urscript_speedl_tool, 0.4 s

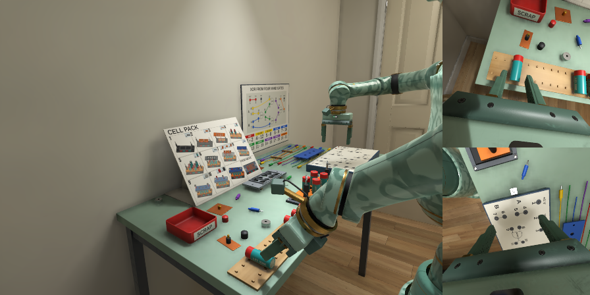R 494 234 1048, 0 100 0, -75 0 67, 92. L 94 330 456, -47 77 44, 67 -1 74, 39. Base. Camera 388, -1 22 97, 100 5 0

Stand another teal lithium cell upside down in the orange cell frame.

speedl(in_tool([0.000, 0.000, 0.000, 0.00, 0.00, 0.00]), a=5) # right
rq_move(43) # right
speedl(in_tool([-0.033, 0.000, 0.038, 0.00, -0.02, 0.00]), a=5) # left
rq_move(175) # left
set_base([0.000, 0.000, 0.000])
